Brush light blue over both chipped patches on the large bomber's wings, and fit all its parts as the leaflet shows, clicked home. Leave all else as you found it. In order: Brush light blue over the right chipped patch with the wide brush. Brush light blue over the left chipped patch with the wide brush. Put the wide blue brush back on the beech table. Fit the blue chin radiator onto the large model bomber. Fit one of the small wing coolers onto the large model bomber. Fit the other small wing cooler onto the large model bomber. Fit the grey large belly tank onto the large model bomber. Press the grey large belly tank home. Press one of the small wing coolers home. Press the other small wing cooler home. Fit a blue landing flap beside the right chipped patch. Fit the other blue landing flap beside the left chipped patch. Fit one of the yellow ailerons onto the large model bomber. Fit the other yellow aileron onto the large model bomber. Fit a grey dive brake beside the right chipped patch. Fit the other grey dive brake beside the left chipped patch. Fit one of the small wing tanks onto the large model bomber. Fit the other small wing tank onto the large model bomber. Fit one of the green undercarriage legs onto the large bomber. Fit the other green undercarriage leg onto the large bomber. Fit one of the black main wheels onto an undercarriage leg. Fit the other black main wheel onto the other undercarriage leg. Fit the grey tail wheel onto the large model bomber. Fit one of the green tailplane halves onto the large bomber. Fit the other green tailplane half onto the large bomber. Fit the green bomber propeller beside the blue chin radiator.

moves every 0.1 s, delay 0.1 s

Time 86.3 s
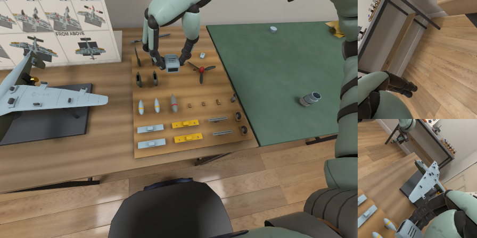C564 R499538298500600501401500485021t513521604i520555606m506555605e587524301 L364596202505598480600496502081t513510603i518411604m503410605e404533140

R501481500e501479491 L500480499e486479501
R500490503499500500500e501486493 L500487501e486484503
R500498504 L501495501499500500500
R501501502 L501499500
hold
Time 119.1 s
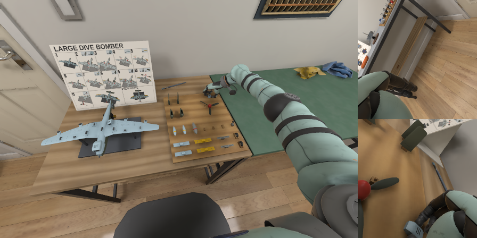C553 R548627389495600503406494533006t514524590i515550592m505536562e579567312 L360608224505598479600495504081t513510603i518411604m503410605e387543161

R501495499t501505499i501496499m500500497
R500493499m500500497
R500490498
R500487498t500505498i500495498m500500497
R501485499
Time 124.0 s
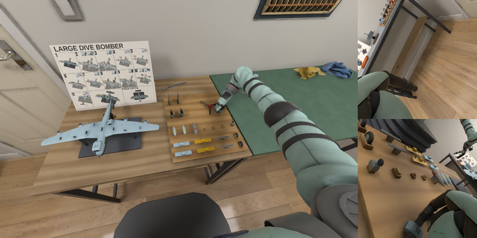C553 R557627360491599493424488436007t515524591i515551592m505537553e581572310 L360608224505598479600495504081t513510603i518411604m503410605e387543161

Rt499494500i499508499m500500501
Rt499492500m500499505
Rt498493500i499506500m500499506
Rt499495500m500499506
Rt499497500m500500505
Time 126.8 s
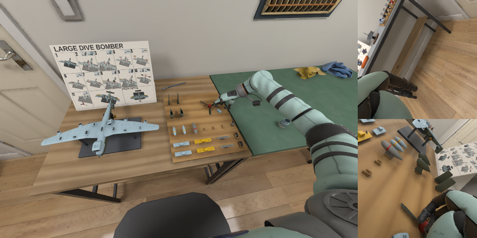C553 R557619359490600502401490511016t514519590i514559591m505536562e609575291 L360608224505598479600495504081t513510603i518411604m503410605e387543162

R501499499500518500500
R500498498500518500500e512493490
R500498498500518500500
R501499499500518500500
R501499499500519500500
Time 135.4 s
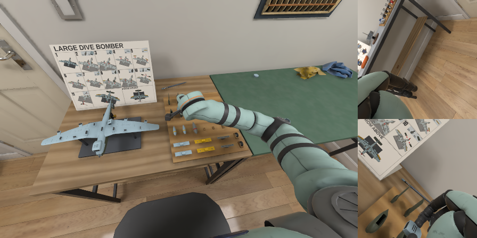C553 R502604343496598519481480596005t515526590i515549592m506538553e581585304 L360608224505598479600495504081t513510603i518411604m503410605e387543162

R470493490502482502500
R469493490502482502500
R469493490502481502500
R470493490502481502500e490492507
R470493490502482502500e489492507
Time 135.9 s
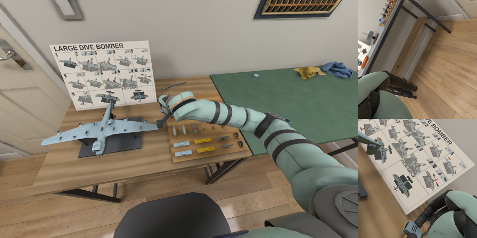C553 R484601338487597521449476583005t515526590i515549592m506538553e575582307 L360608224505598479600495504081t513510603i518411604m503410605e387543162

R469493490501482503500e487493506
R469493491501482503500
R470493491501482503500
R470493491501482503500
R469492491501482503500
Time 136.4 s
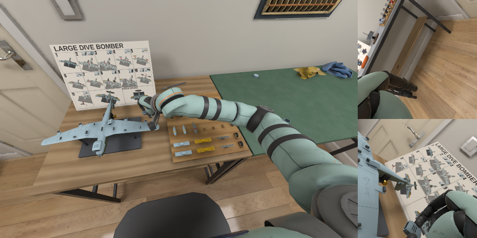C553 R466598333477596517425472560005t515526590i515549592m506538553e567578311 L360608224505598479600495504081t513510603i518411604m503410605e387543162

R469493491501482503500
R470493491501481503500
R470492491500482503500
R469492491500482503500
R469493491500482503500
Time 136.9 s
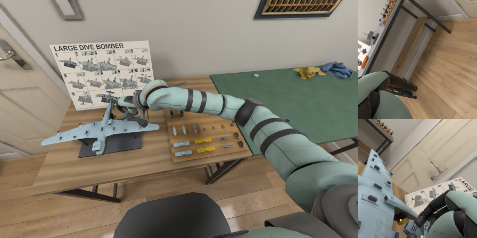C553 R449595328469594510411467531005t515526590i515549592m506538553e556573314 L360608224505598479600495504081t513510603i518411604m503410605e387543162

R469493491500482503500t499504498i501494497
R469493491499482503500
R471494492499482503500
R475497493500483503500
R479501494500487502500
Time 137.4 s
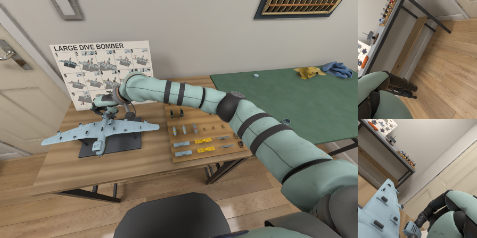C553 R431593323463593497407463499005t514526590i515549592m506537553e540568313 L360608224505598479600495504081t513510603i518411604m503410605e387543162

R481506494500491502500
R485510495500495501500
R489514496
R494512497
hold
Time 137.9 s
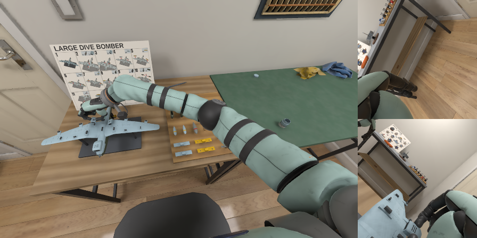C553 R421597320462592491409461485005t514526590i515549592m506538553e527571308 L360608224505598479600495504081t513510603i518411604m503410605e387543162

hold
hold
hold
hold
R502498500
hold
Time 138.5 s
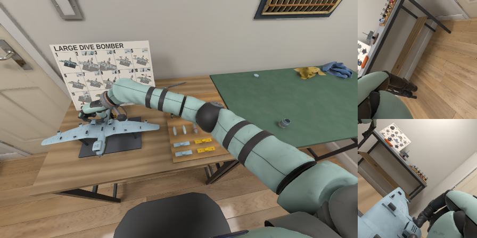C553 R420599320462592491409461485005t514526590i515549592m506538553e527572307 L360608224505598479600495504081t513510603i518411604m503410605e387543162

hold
hold
R501500498499500499500
R501502496498501498500
R501502497
R501501498
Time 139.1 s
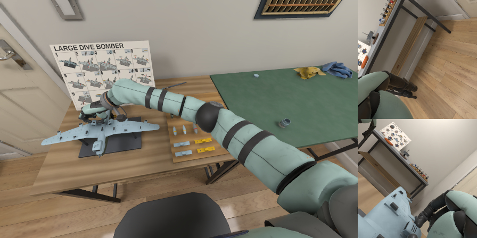C553 R420600319464593490408463486005t514526590i515549592m506538553e527572307 L360608224505598479600495504081t513510603i518411604m503410605e387543162

R500501499
R500501499
hold
Rt501504499
hold
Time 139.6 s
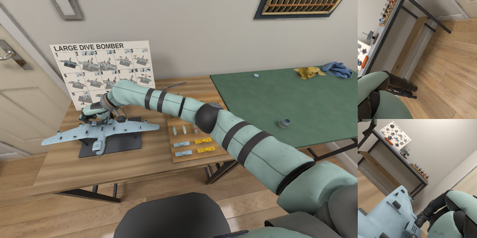C553 R420601319464593490408463486005t514526590i515549592m506537553e526572306 L360608224505598479600495504081t513510603i518411604m503410605e387543162

hold
Rt500502499i500497499
Rt499500500i500501500
Rt500499500
Rt500498500i500502500
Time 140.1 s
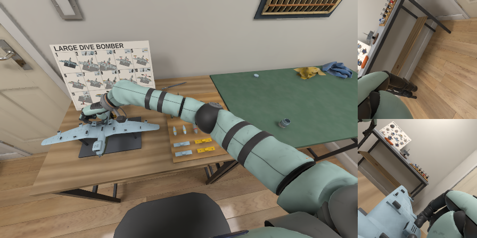C553 R420601319464593490408463486006t514525591i515550592m506538553e526572306 L360608224505598479600495504081t513510603i518411604m503410605e387543162

Rt500497500i500502500
Rt500497500i500503500
Rt499494500i499509500m500499503
Rt499496500i499508499m500499506
Rt500498500m500498506
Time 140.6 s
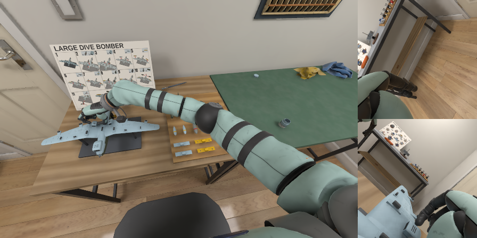C553 R420601319464593490408463486014t514520591i515556592m506537554e526572306 L360608224505598479600495504081t513510603i518411604m503410605e387543162

Rm500500505
R502497499m500500504
R503494499
R504490500
R505486500i500499500
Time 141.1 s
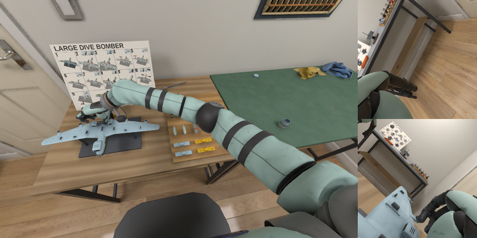C553 R420600319464593490408463486016t514519591i514560591m506536561e527572307 L360608224505598479600495504081t513510603i518411604m503410605e387543162

R506482500
R506479500
R504480499m500500501
R502484499
R502489499
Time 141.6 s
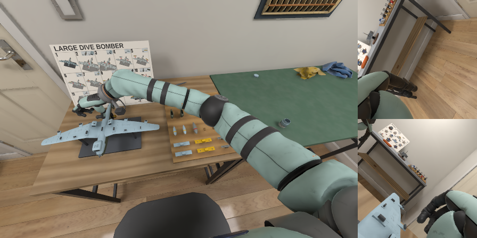C553 R422591320464593490408463486016t514519591i514559591m506536562e529567309 L360608224505598479600495504081t513510603i518411604m503410605e387543162

R502494499
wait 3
Rt500500501i500501502
Rt500496507i500508509m499501510
Rt500485513i501519514m498512529
Rt499476512i504525511m499537540
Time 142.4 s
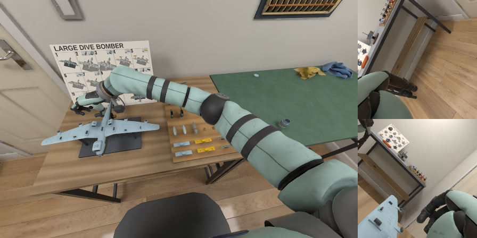C553 R423589320464593490408463486017t514519592i514561594m505536564e529566310 L360608224505598479600495504081t513510603i518411604m503410605e387543162

Rt499475506i506521504m500549533
Rm501543516
Ri503505499m502523502
Rm501510499
hold
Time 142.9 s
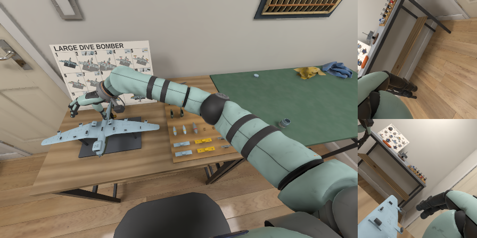C553 R423589320464593490408463486081t513491604i519588605m505585606e529566310 L360608224505598479600495504081t513510603i518411604m503410605e387543162

hold
hold
hold
R511499500t499509501i500495501m500495500
R522500501501500498500t499515501i500490501m500489500
R533502502501499497500t500515501i500488500m500488500
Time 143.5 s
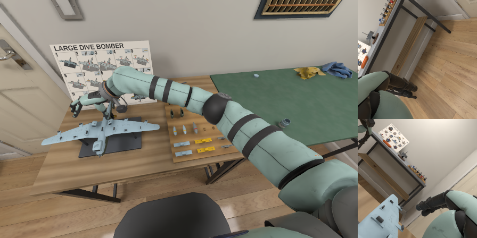C553 R426589320464593490408463486080t513494604i520585606m505587605e531566311 L360608224505598479600495504081t513510603i518411604m503410605e388543162

R540502503501499497500t500513500m500488500
R546503503501499496500t500512500i500492499m500488500e540500509
R549503503501499496500t500513500i500489500m500488500e543498507
R550503504500499496500t500507500i500487500m500488500
R550504504500499495500t500504500i500489500m500495500
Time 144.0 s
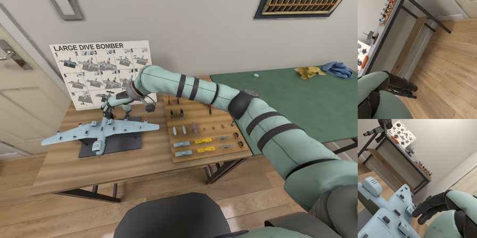C553 R449592322470595493406469485042t513514605i520569605m505568605e551567315 L360608224505598479600495504081t513510603i518411604m503410605e387543161

R550504504501499495500t500503500i500495500m500495500
R550503504501500496500t500501500i501500500m500499500
R551503504500500496500t500505499i500499499m500496499
R551504504500499495500t500499500i501500500m500499500
R550504504501499495500t500503500i500497500m500498500
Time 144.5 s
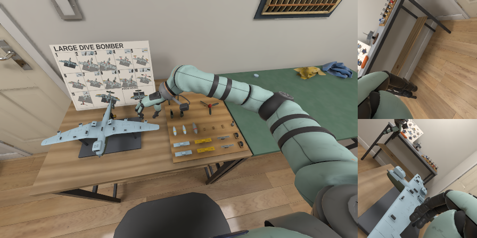C553 R476594325477597495404477484030t513519604i520562605m505562605e575567314 L360608224505598479600495504081t513510603i518411604m503410605e387543161

R550503504501499495500t500499500i500499500
R550503504501499495500t500503500
R550504504501499496500t500499500
R550505504501499495500
R549506504501499495500t500499500
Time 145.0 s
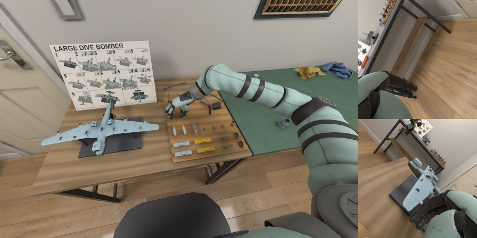C553 R503597328485599497403485482028t513519604i520560605m505560605e595564306 L360608224505598479600495504081t513510603i518411604m503410605e387543162

R546511504501500496500
R540517504500500497500
R524526502
R508532501500500499500
R501528500
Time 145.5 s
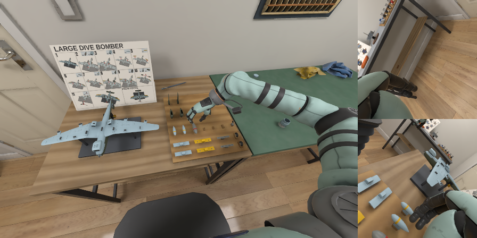C553 R522608330490600498402490482029t513519604i520560605m505560605e608564297 L360608224505598479600495504081t513510603i518411604m503410605e386543162

R500519499
R500509498
hold
R501499499
hold
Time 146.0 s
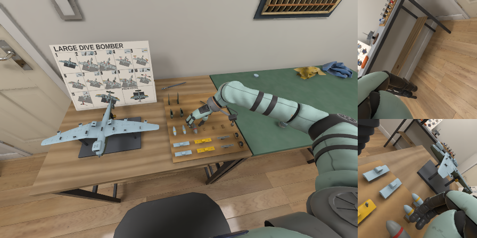C553 R522615330491600498402491482029t513519604i520560605m505560605e607569296 L360608224505598479600495504081t513510603i518411604m503410605e387543162

hold
hold
hold
R500499499
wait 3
R501506499
R501513499501500500500
R501514499
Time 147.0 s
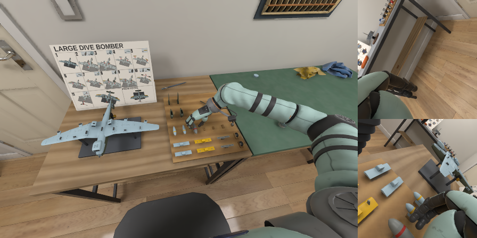C553 R522618330491600498402491482029t513519604i520560605m505560605e607570296 L360608224505598479600495504081t513510603i518411604m503410605e387543162

R501512499
R500506500
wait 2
Rt500502500i500499500m500498500
Rt500504500i500496500m500495500
Rt500504500
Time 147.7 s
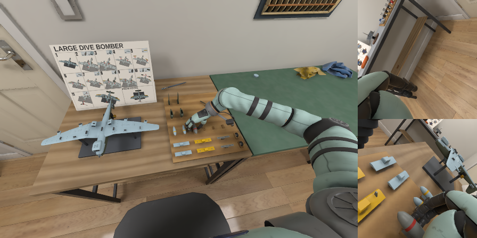C553 R521622330491600499402491482029t513519604i520560605m505560605e606573295 L360608224505598479600495504081t513510603i518411604m503410605e387543162

Rt500504500m500495500
Rt500504500i500497500m500495500
Ri500497500m500495500
Rt500503500i500497500m500495500
Rt500504500i500497500m500495500
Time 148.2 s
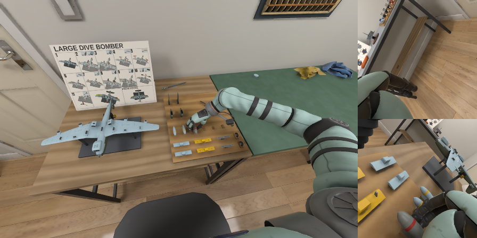C553 R521622330491600499402491482017t513525604i520555605m505552605e606573295 L360608224505598479600495504081t513510603i518411604m503410605e387543162

Rt500504500i500497500m500495500
Rt500504500i500497500m500495500
Rt500504500i500497500m500500499
R501499499t500504500i500497500m500501499
Rt500499500i500496500
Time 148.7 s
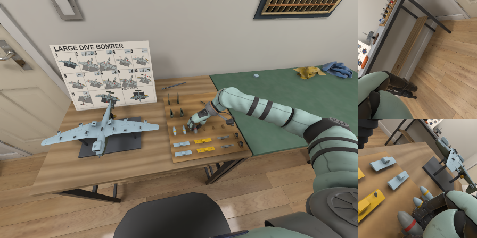C553 R521622330491600499402491482008t513529605i520551605m505548606e606573295 L360608224505598479600495504081t513510603i518411604m503410605e387543162

R501497499t500501499i500501500m500499499
R501494499t500505498i499499499m500496499
R501491499t501511497i499498499m500495499
R500489499t501511496i499496498m500494498
R500487499t501510497i499496499
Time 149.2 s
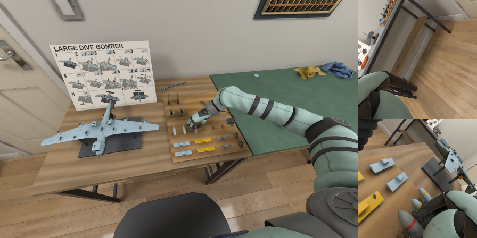C553 R522620330491600499402491482006t513531604i520550605m505548605e607572295 L360608224505598479600495504081t513510603i518411604m503410605e387543162

R501486499t500509497i499495499
R501490499
hold
hold
hold
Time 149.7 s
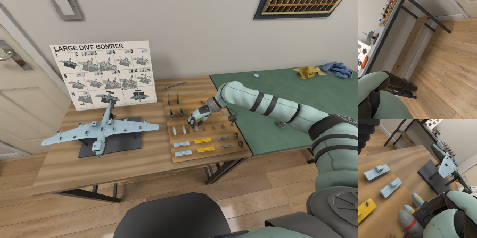C553 R522616330491600499402491482005t513531604i519550605m506548605e607569295 L360608224505598479600495504081t513510603i518411604m503410605e387543162

R499488499
R496477499
R486471497
R473470495500499500500
R461475493
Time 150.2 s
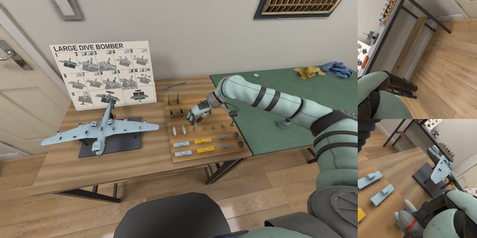C553 R518608329491600499402491482005t513531604i519550605m506548605e606566298 L360608224505598479600496504081t513510603i518411604m503410605e386543162

R453482492500499500500
R449487491500498500500
R449490490
R449490490500499501500
R449490490500499501500
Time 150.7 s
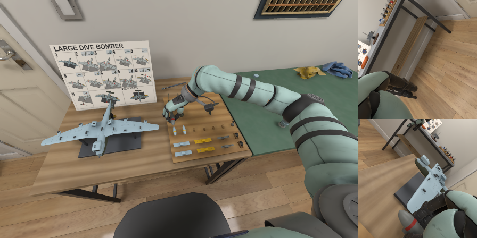C553 R493599325492600499403492479005t513531604i519550605m506548605e588564310 L360608224505598479600495504081t513510603i518411604m503410605e387543162

R450491490501499500500
R450491491501499500500
R449490491501499501500
R449490490500499501500
R450491490500499501500
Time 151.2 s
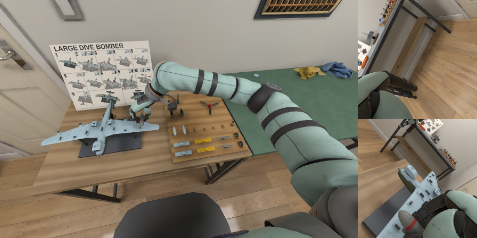C553 R465595320493600499403493477005t513531604i519550605m506548605e561561317 L360608224505598479600495504081t513510603i518411604m503410605e387543161

R450491491501499501500
R451492491501499501500
R454494491501499501500
R463501493501499501500
R473509495
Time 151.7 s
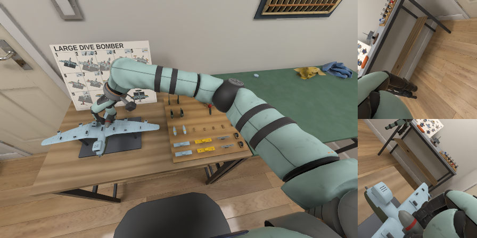C553 R438591315493600498404493474005t513531604i519550605m506548605e534557314 L360608224505598479600495504081t513510603i518411604m503410605e387543162

R485515497
R495516499
R500510500
hold
hold
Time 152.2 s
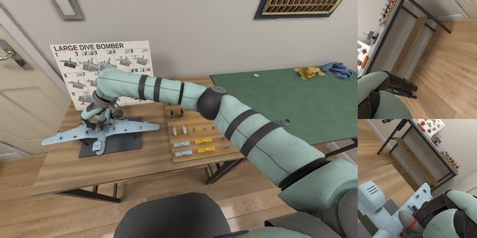C553 R429598314493600498404493474005t513531604i519550605m506548605e526561310 L360608224505598479600495504081t513510603i518411604m503410605e387543162

Rt500508497i500496498m499494497
hold
R502500500500500501500
R503501500500500502500
R502501500
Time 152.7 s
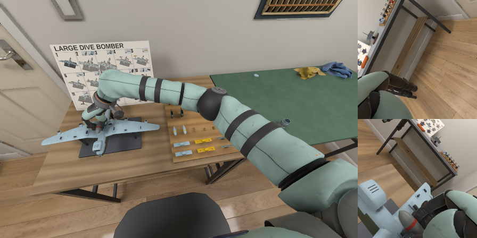C553 R429598314492600499404492474005t513531604i520549604m505548605e526561310 L360608224505598479600495504081t513510603i518411604m503410605e387543162

R502501500
R501502499
R501502499
hold
hold
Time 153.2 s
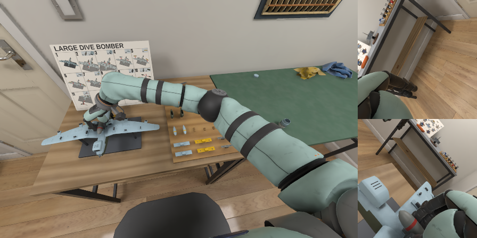C553 R429600314491600499404491474005t513531604i520549604m505548605e527563310 L360608224505598479600495504081t513510603i518411604m503410605e387543162

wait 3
R502499499
hold
hold
Rt501506498i500498499m499496498
Rt500502500i500499500m500498500
Rt500499500i500501500m500501500
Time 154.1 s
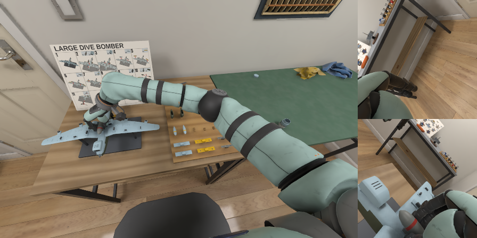C553 R430600314491600499404491474005t513531604i520549604m505548605e527563310 L360608224505598479600495504081t513510603i518411604m503410605e387543162

Rt500498500i500501500
Rt500497500i500502500m500502499
Rt500497500i500502500m500502500
Rt500492500i500506500m500507500
Rt500487501i500509500m500510500
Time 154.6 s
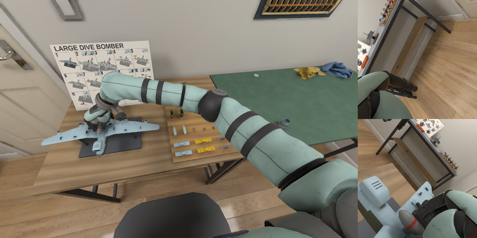C553 R430600314491600499404491474009t513530603i520552605m505551605e527563310 L360608224505598479600495504081t513510603i518411604m503410605e387543162

Rt500485501i500507501m500508500
Rt500486501
Rt500486501
Rt500487501
R503499500t500487501
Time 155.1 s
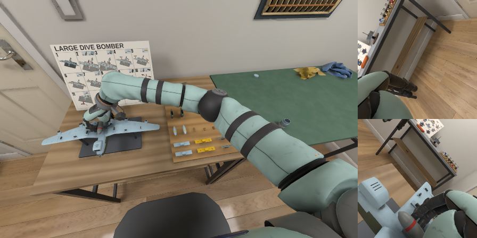C553 R430600314491600499404491474025t513522603i520560606m505560605e527563310 L360608224505598479600495504081t513510603i518411604m503410605e387543162

R502493499501502498500t500487502e498489502
R502486499501505495500
R501482498501506494500t500497501
R500482497501505495500t500506500
R500488497t500509500
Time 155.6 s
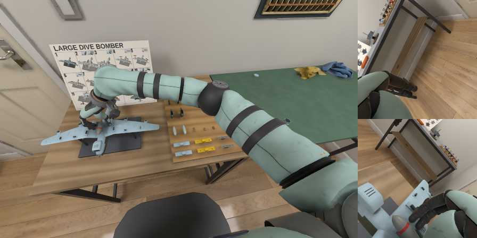C553 R430595314497600500402497479038t512509605i520560606m505560605e526556311 L360608224505598479600495503081t513510603i518411604m503410605e387543161

R501494498500501499500
hold
hold
Rt500503500i500496500m500497500
Rt500506500i500494500m500495500
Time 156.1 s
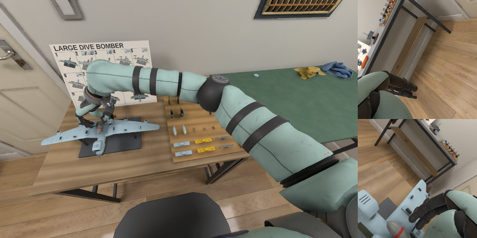C553 R430592314500600500402500482029t513518605i520560606m505560605e525553311 L360608224505598479600495504081t513510603i518411604m503410605e387543161

Ri500494500
Rt500506500i500494500m500495500
Rt500505500i500494500m500495500
Rt500506499i500494499m500495500
Rt500506499i500493499m500495500
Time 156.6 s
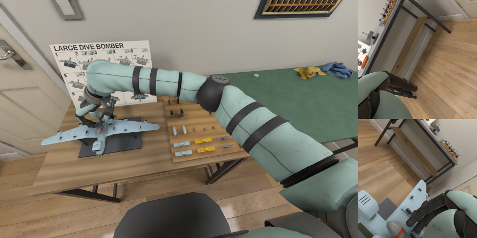C553 R430592314500600500402500482014t513526605i520551606m505552605e525553311 L360608224505598479600495504081t513510603i518411604m503410605e387543161

Rt500505500i500494500m500495500
Rt500504500m500495500
Rt500504500i499495500m500495500
Rt500505500m500495500
Rt500505500m500496500
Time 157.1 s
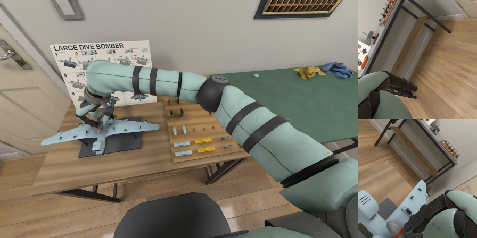C553 R430592314500600500402500482000t513532604i520544606m505545605e525553311 L360608224505598479600495504081t513510603i518411604m503410605e387543161

Rt500502500m500499500
R501500499t500505498i499497499m500497499
R501502499t501509496i499495498m499495497
R502502499t501510496i499495498
R502502499i499495498
